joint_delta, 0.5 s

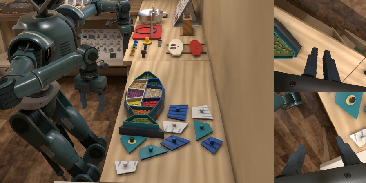R joints 82 83 -70 132 -82 100 -29, 314 -320 181, 0 0 -100, 98 -18 0, 61. L joints 78 84 -65 134 -82 100 -109, 306 323 182, 0 1 -100, -36 93 0, 12. Torso joints 362. Base. Camera 713 -1472 847, -17 87 -45, 98 17 -4

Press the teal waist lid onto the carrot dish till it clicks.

R500501500501500499499500 L500499500500500501501500 B507468672
